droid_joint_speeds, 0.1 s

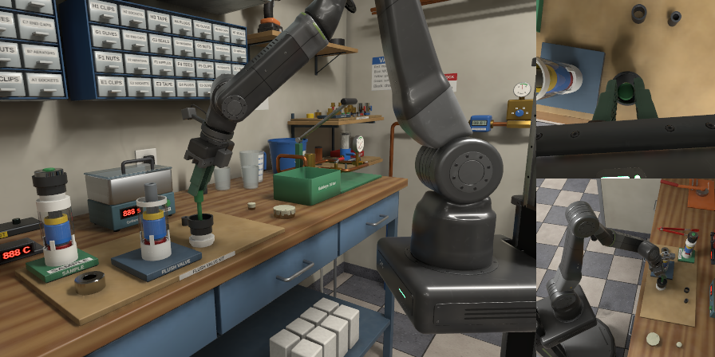R joints 2 30 99 -20 28 -142, 577 -120 144, 39 -18 -90, -42 -91 0, 20. Torso joints 499. Base. Camera 409 684 321, 1 -98 -19, -100 0 -3

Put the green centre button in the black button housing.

[0.00, 0.09, 0.05, -0.10, -0.13, 0.11, 0.86, 0.000, 0.000, 0.000, 0.00]
